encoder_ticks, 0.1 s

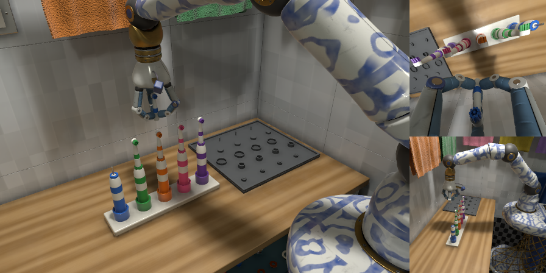R joints -31 43 -21 68 13 71 -33, 601 188 224, 3 -2 -100, 71 70 0, 8, tips 0 -13 131, 10 6 132, -10 5 131. Torso joints 577. Base. Camera -53 477 567, 72 -48 -50, -56 -83 -2
1690,2535,1812,2818,2196,2852,1676,8,0,-13,131,10,6,132,-10,5,131,577,0,0,2048

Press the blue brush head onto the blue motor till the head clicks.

1654,2557,1825,2740,2194,2908,1733,0,0,-6,127,-1,0,123,1,-1,123,577,0,0,2048
